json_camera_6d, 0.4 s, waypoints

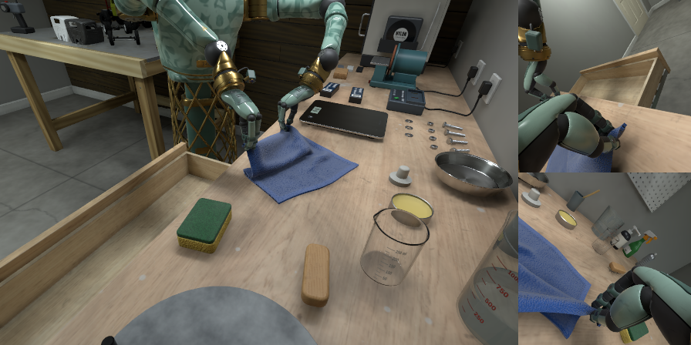R -19 -60 582, 4 89 45, 51 37 -77, 0, tips 12 29 104, 18 41 105, 3 39 105. L 72 -130 758, -13 83 54, 78 -25 57, 0, tips 13 -29 105, 18 -43 106, 4 -42 105. Camera 1245, 4 -82 -57
{"right": {"position": [-0.019, -0.060, 0.582], "rotation": [0.857, -0.261, 0.443, 0.513, 0.371, -0.774], "gripper": 0.000, "thumb": [0.012, 0.029, 0.104], "index": [0.018, 0.041, 0.105], "middle": [0.003, 0.039, 0.105]}, "left": {"position": [0.072, -0.130, 0.758], "rotation": [-0.608, -0.497, 0.620, 0.784, -0.247, 0.570], "gripper": 0.000, "thumb": [0.013, -0.029, 0.105], "index": [0.018, -0.043, 0.106], "middle": [0.004, -0.042, 0.105]}}

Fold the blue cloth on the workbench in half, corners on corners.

{"right": {"position": [-0.029, -0.133, 0.550], "rotation": [0.896, -0.222, 0.384, 0.441, 0.349, -0.827], "gripper": 0.000, "thumb": [0.017, 0.062, 0.087], "index": [0.014, 0.018, 0.092], "middle": [0.004, 0.028, 0.099]}, "left": {"position": [0.075, -0.213, 0.723], "rotation": [-0.559, -0.578, 0.594, 0.800, -0.188, 0.570], "gripper": 0.000, "thumb": [0.017, -0.063, 0.087], "index": [0.015, -0.020, 0.094], "middle": [0.004, -0.031, 0.099]}}
